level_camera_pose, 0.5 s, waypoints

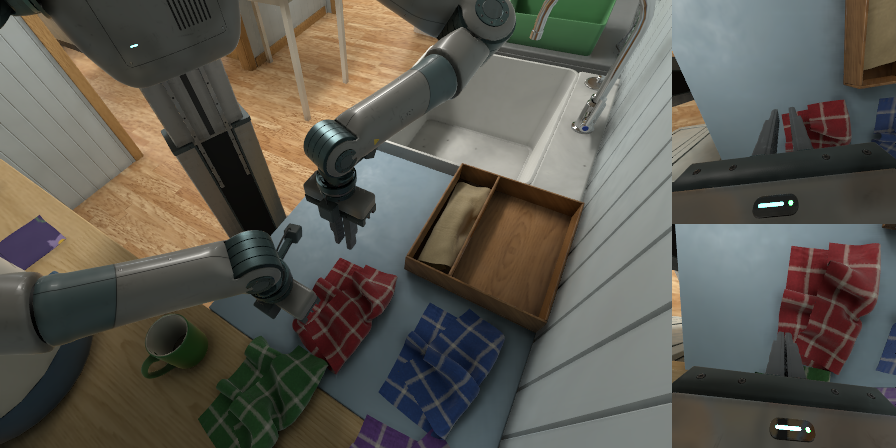R -140 647 257, 7 99 11, 83 0 -56, 2. L -45 610 401, 0 100 0, 83 0 -56, 19. Base. Camera 669, -9 81 59, 99 11 0
R465662314507599511583500444002 L489652350500600500583500444019 B500500500

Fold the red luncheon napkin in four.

R465661314509598515583501444003 L489653350500600500583500445019
